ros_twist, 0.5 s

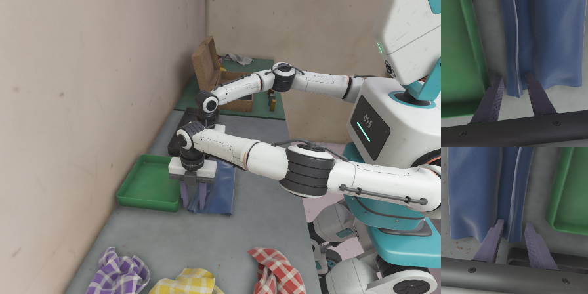R 603 -100 14, 0 0 -100, 100 1 0, 40. L 607 103 15, 0 0 -100, -100 -1 0, 41. Base. Camera 484 626 624, 7 -81 -58, -99 -12 4

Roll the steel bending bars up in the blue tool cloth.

right_twist: {linear: {x: 0.001, y: 0.000, z: -0.004}, angular: {x: 0.00, y: 0.00, z: 0.00}}
right_gripper: {position: 0.035}
left_twist: {linear: {x: 0.000, y: 0.000, z: -0.003}, angular: {x: 0.00, y: 0.00, z: 0.00}}
left_gripper: {position: 0.036}
cmd_vel: {linear: {x: 0.000, y: 0.000}, angular: {z: 0.000}}
